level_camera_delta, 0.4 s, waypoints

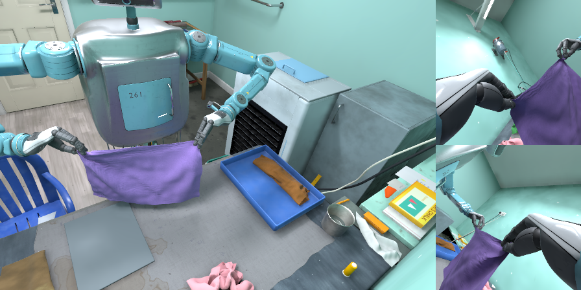R -354 512 548, 87 50 -4, 50 -87 -3, 0, tips 12 45 123, 20 50 125, 4 55 127. L -17 513 621, -46 69 -56, 22 70 68, 0, tips 12 -41 125, 21 -48 125, 5 -50 125. Base. Camera 814, 6 64 77, 100 -9 0

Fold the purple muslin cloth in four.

R500500500t506520491i500487494m501490495 L500500500499500500500t506473489i498517492m500508496
